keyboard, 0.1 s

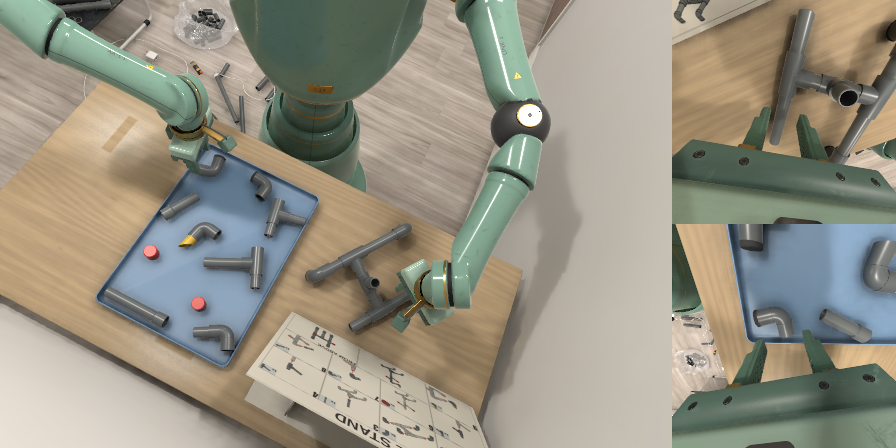R -193 847 478, -2 100 3, -22 3 -98, 50. L 255 854 185, -6 99 10, -50 -12 86, 37. Base. Camera 921, 12 92 37, 99 -12 0

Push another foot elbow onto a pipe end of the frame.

R> a1 f12 L> a1 f12 w1 x1
